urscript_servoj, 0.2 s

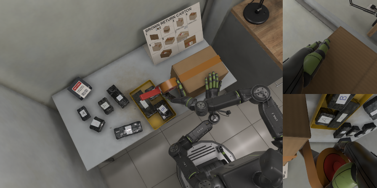R joints 91 6 -97 90 -154 55 125, 604 128 276, 99 8 7, 1 63 -78, 96, tips 13 -2 125, 20 112 119, 3 114 121, -13 111 120, -28 108 100. L joints 40 8 -71 95 -45 -55 66, 552 -108 157, 83 -13 -54, -47 36 -81, 29, tips 55 -104 74, 27 -142 98, 4 -153 102, -17 -144 98, -40 -123 85. Torso joints 374. Base. Camera 271 380 1482, 29 -5 -96, -38 -92 -6
servoj([1.5963, 0.0964, -1.6939, 1.5630, -2.6849, 0.9606, 2.1753]) # right
rq_move(0) # right
set_thumb([0.013, -0.002, 0.125]) # right
set_index([0.020, 0.112, 0.119]) # right
set_middle([0.003, 0.114, 0.121]) # right
set_ring([-0.013, 0.111, 0.120]) # right
set_little([-0.028, 0.108, 0.100]) # right
servoj([0.7049, 0.1349, -1.2342, 1.6527, -0.7897, -0.9535, 1.1479]) # left
rq_move(178) # left
set_thumb([0.055, -0.104, 0.074]) # left
set_index([0.027, -0.142, 0.098]) # left
set_middle([0.004, -0.153, 0.102]) # left
set_ring([-0.017, -0.144, 0.098]) # left
set_little([-0.040, -0.123, 0.085]) # left
set_torso([0.374])
set_base([0.000, 0.000, 0.0000])

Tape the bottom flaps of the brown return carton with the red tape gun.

servoj([1.5763, 0.0815, -1.7176, 1.5417, -2.7011, 0.9651, 2.1548]) # right
rq_move(29) # right
set_thumb([0.008, 0.025, 0.126]) # right
set_index([0.020, 0.102, 0.122]) # right
set_middle([0.006, 0.100, 0.123]) # right
set_ring([-0.010, 0.098, 0.123]) # right
servoj([0.6977, 0.1408, -1.2382, 1.6328, -0.7843, -0.9430, 1.1602]) # left
rq_move(216) # left
set_index([0.027, -0.132, 0.108]) # left
set_little([-0.040, -0.122, 0.086]) # left
